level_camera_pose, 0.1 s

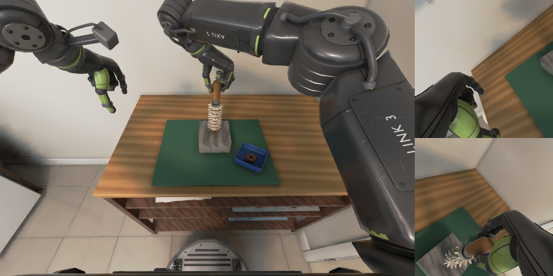R 31 268 455, 0 100 1, 95 0 32, 22, tips 13 28 124, 24 65 125, 6 64 124, -10 41 58, -21 40 52. L -240 242 354, -1 100 -1, 0 -1 -100, 47, tips 15 -4 123, 15 -89 124, 6 -44 74, -10 -41 66, -22 -39 60. Base. Head 0 49. Camera 1349, 0 75 66, 100 0 0
R508567364500600501595500532022t500500500i500500500m500500500r500500500l500500500 L440560338499600499500499400047t500500500i500500500m500500500r500500500l500500500 B500500500 E500500

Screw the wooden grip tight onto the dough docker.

R508567364500600500595500532023t501499500i500502500m500501500r500499501l500499501
